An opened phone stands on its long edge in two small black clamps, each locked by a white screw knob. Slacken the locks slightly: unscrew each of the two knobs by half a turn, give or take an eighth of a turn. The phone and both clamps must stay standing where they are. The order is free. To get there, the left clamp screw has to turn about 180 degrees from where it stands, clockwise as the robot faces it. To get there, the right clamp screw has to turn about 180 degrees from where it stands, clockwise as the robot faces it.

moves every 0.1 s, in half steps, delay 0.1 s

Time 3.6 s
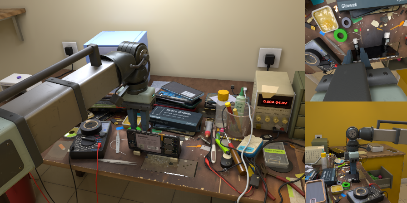C529 R486616408500600500594500467026e473560387

R500558500
R500540500
R501526502
R502514508
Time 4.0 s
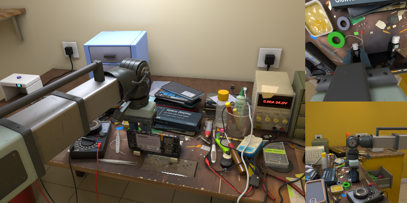C529 R486625408500600500594500467026e473568387

R505506516
R508502521
R508500521499500498500
R507498519497500488500
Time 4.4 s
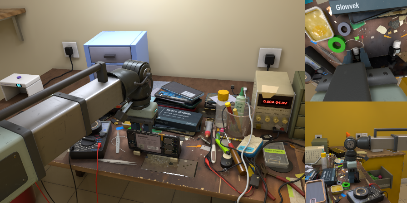C529 R487626412500600500594499467026e474568391

R505496516492500475495
R503498510489500467500
R504500502488500465500
R502500499487500463500
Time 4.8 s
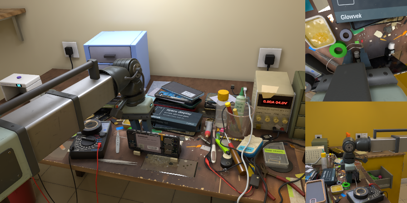C529 R488626414521598493592478468021e465569396

R500500500487500466500
R500500500491500477500
R500500500
hold
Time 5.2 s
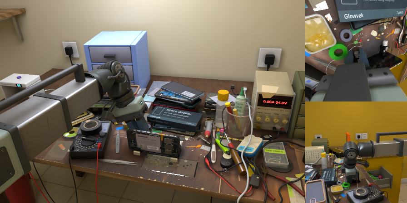C529 R488626414536592487587461470021e457572398

R500500500500500500491
hold
hold
hold
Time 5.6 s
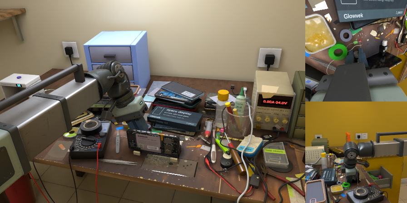C529 R488626414537592487587461470016e457572398

hold
hold
hold
hold
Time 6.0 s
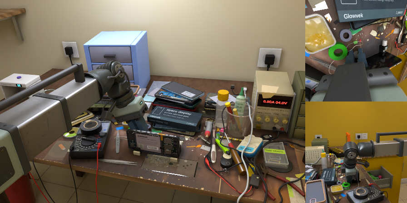C529 R488626414537592487587461470015e457572398

R501500502506500513500
R498500501511500526500
R500500500512500535500
R498500501513500537500
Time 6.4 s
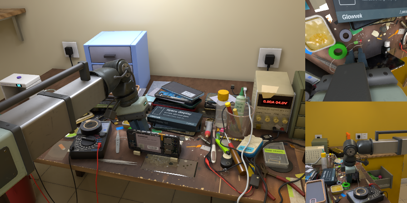C529 R488626414522597492592476468015e464569396

R500500500514500538500
R500500500514500538500
R500500500514498538500
R498500501515498540500
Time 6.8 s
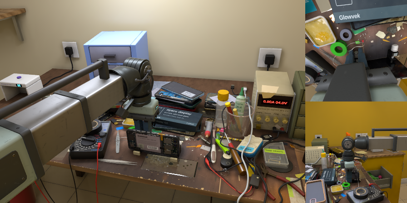C529 R488626414495600502594505467015e478568392

R498500501513500541500
R500500500512500539500
R500500500511500531500
R500500500509500523510
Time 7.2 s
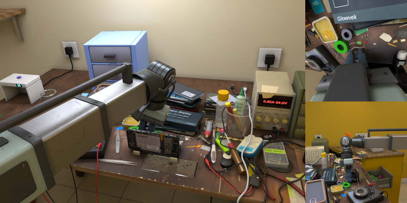C529 R488626414468594511589533469015e491571388

R500500500504500511506
hold
hold
hold
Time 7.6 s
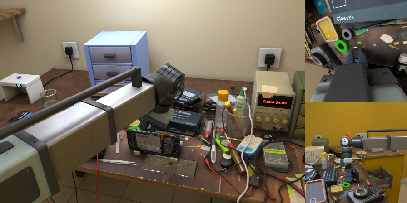C529 R488626414464592513587539470021e494572387

hold
R498500501499500498500
R500500500496500489500
R500500500490500476500
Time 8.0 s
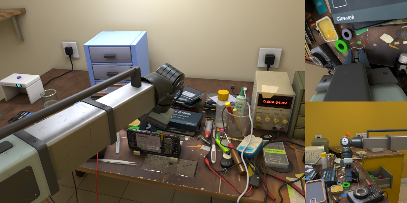C529 R488626414466593512588536469021e492571387

R502502499488500465500
R502502499486500462500
R500500500488500461500
R501498502488500461500
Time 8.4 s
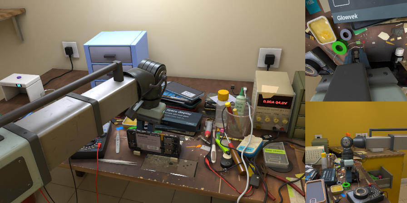C529 R488626414491600503594509467021e480568391

R502498499487500459500
R502500499485500460500
R500500500485500460500
R500500500486500462500
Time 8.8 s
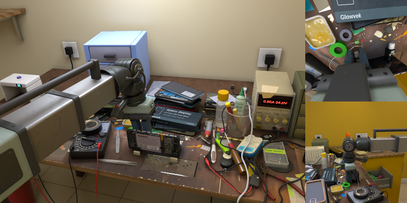C529 R488626414520598493592479468021e466569396

R500500500489500469500
R500500500493500476500
R503500501496500486500
R500500500
